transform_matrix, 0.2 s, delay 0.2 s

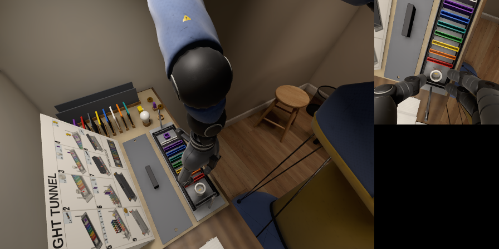R 485 -120 145, 1 0 -100, -81 -59 -1, 38, tips 0 -31 177, 15 29 178, -15 29 178. Base. Camera 549 94 663, -9 -62 -78, -99 13 1
matrix: 0.586 -0.810 0.013 0.485 -0.810 -0.586 0.005 -0.120 0.004 -0.014 -1.000 0.145; gripper: 0.038; thumb: 0.000 -0.031 0.177; index: 0.015 0.029 0.178; middle: -0.015 0.029 0.178
base: 0.000 0.000 0.000

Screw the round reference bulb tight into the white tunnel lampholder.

matrix: 0.769 -0.640 0.006 0.535 -0.640 -0.769 -0.001 -0.214 0.005 -0.003 -1.000 0.188; gripper: 0.047; thumb: 0.000 -0.035 0.177; index: 0.015 0.034 0.178; middle: -0.015 0.034 0.178
